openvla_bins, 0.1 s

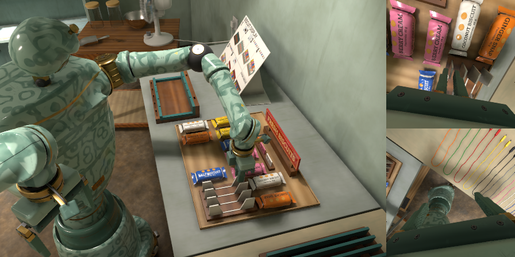R -251 193 588, 3 75 66, -46 60 -66, 110. L 154 157 976, 3 75 66, 21 64 -74, 14. Base. Camera 838, -3 -75 -66

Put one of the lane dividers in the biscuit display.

128 128 128 128 128 128 255 128 130 130 128 128 128 33 128 128 128
